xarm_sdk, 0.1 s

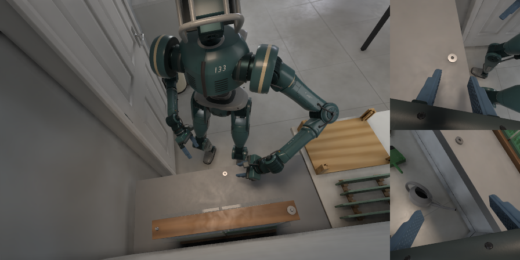R 293 -74 46, 42 60 -68, 83 5 56, 110. L 342 201 87, 8 -64 -76, -99 -13 1, 45. Base. Camera 645 237 1076, -40 -29 -87, -33 93 -16
right.set_servo_cartesian([292.6, -73.7, 45.9, 140.6, -28.3, 114.7])
right.set_gripper_position(850)
left.set_servo_cartesian([341.9, 200.9, 87.3, 179.4, -40.3, -82.3])
left.set_gripper_position(345)
base.move(0.0, 0.0, 0.0)

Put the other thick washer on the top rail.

right.set_servo_cartesian([292.7, -73.1, 46.2, 140.6, -28.3, 114.7])
left.set_servo_cartesian([341.9, 201.6, 87.3, 179.4, -40.4, -82.3])
base.move(7.7, -15.1, 0.0)
